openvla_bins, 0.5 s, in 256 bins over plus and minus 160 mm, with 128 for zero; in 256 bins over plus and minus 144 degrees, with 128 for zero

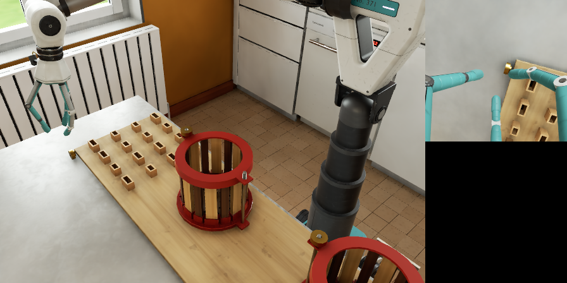R -420 -38 1046, -11 84 54, 91 -13 39, 45, tips 0 -29 199, 25 15 200, -25 14 200. Base. Camera 1635, -2 -78 -62

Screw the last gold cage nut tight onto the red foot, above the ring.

129 155 150 129 120 124 66 128 128 128 128 128 128 128 128 128 128 128 128
